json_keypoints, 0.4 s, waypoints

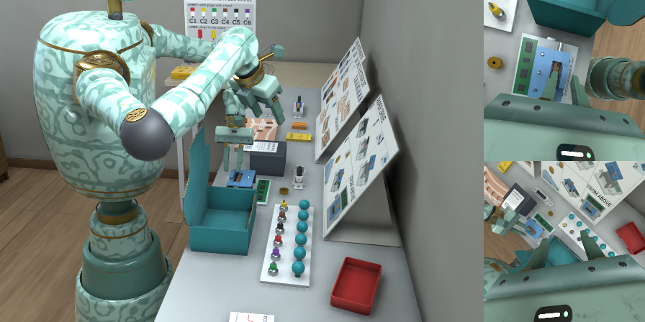R 442 -220 319, 37 37 -85, 71 -71 0, 60. L 356 2 71, -8 -47 -88, -99 17 0, 26. Base. Camera 352 -1306 721, 2 90 -43, 100 -2 0
{"right": {"points": [397.5, -264.2, 421.6, 413.4, -191.2, 319.5, 470.2, -247.8, 319.4]}, "left": {"points": [365.5, 58.8, 176.1, 333.4, 5.8, 70.8, 378.8, -1.9, 70.9]}, "base": [0.0, 0.0, 0.000]}

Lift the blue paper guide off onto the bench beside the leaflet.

{"right": {"points": [397.4, -264.2, 421.7, 413.3, -191.2, 319.6, 470.1, -247.7, 319.4]}, "left": {"points": [365.8, 59.0, 166.4, 334.1, 5.9, 61.0, 379.5, -1.8, 61.3]}}
